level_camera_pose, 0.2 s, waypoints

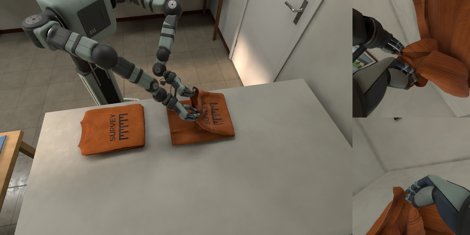R 92 759 509, 91 38 15, 16 1 -99, 1, tips 13 34 103, 17 48 105, 2 47 105, -11 44 103. L 70 762 641, 88 46 15, -17 -1 99, 0, tips 15 -38 102, 18 -51 106, 1 -47 105, -11 -42 102. Base. Camera 1701, -1 84 54, 100 2 0
R523690377591538515516501401001t500500500i500500500m500500500r500500500 L518690410588546515483499599000t500500500i500500500m500500500r500500500 B500500500

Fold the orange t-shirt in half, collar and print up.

R519694376592537515516500401000t506535477i499476487m502490495r501499499 L513695409588545515483500599000t504469479i498526487m502511494
